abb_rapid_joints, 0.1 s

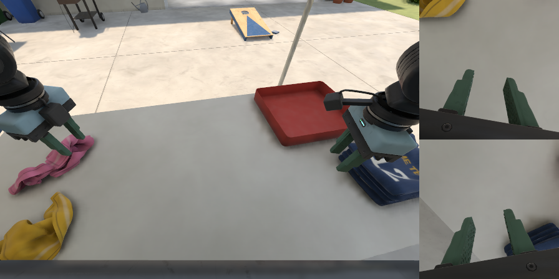R joints 111 65 -71 126 96 -102 -20, 400 -294 215, 1 0 -100, 99 -16 1, 39. L joints 141 66 -108 116 101 -90 -51, 441 333 216, 1 0 -100, 99 -17 1, 40. Torso joints 407. Base. Head 0 50. Camera 190 1 528, 64 0 -77, 0 -100 0
T_ROB_R: MoveAbsJ [111.2,65.4,-71.4,126.3,96.0,-102.2,-19.6], vmax, fine, tool0;
T_ROB_R: g_MoveTo 38.7;
T_ROB_L: MoveAbsJ [141.2,65.9,-107.8,115.9,100.8,-89.6,-51.2], vmax, fine, tool0;
T_ROB_L: g_MoveTo 40.0;
Set_torso [407.3];
Set_base [0.0,0.0,0.0];
Set_head [0.0,50.0];

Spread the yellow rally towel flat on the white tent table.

T_ROB_R: MoveAbsJ [111.2,65.5,-71.4,126.2,96.0,-102.1,-19.6], vmax, fine, tool0;
T_ROB_L: MoveAbsJ [141.2,65.8,-107.8,115.9,100.8,-89.6,-51.2], vmax, fine, tool0;
Set_base [-11.1,33.0,1.5];
